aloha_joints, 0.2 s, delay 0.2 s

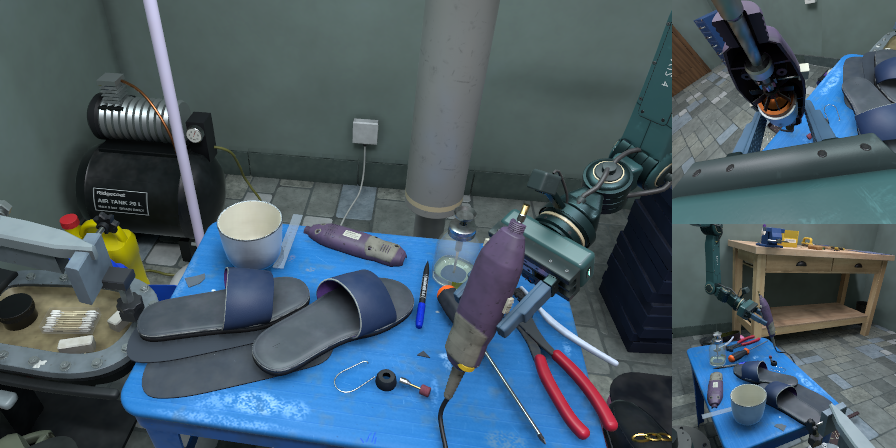R joints -39 98 88 68 -10 95, 463 41 169, 67 -64 -38, -70 -71 -4, 53. Camera 894 -66 624, -77 -12 -63, -15 99 0
[-0.674, 1.717, 1.527, 1.193, -0.166, 1.654, 0.48]

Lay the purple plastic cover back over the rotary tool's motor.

[-0.745, 1.838, 1.371, 1.312, -0.071, 1.655, 0.39]
